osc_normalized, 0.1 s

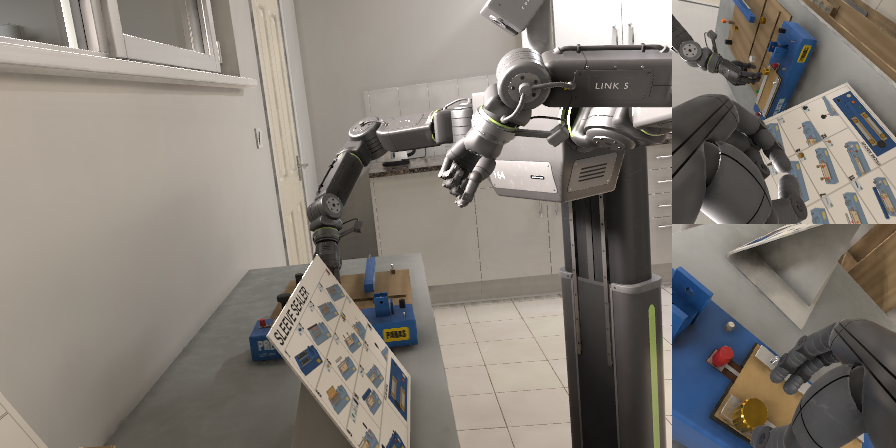R 456 -265 116, 0 0 -100, 49 87 1, 33, tips 12 16 104, 20 62 106, 5 62 105, -8 34 55, -18 33 50. L 471 269 368, 57 -2 -82, 34 92 21, 0, tips 15 -31 91, 16 -48 92, 6 -37 62, -8 -34 56, -18 -33 50. Base. Camera 1009 1031 535, -40 -90 -18, -90 42 -13

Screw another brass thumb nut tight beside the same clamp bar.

[0.038, -0.099, 0.025, -0.001, -0.002, -0.058, 0.12, 0.000, 0.000, 0.000, 0.000, 0.000, 0.000, 0.000, 0.000, 0.000, 0.000, 0.000, 0.000, 0.000, 0.000, 0.000, 0.000, 0.000, 0.000, 0.000, 0.000, 0.000, 1.00, 0.000, 0.000, 0.000, 0.000, 0.000, 0.000, 0.000, 0.000, 0.000, 0.000, 0.000, 0.000, 0.000, 0.000, 0.000, 0.000, 0.000, 0.000]
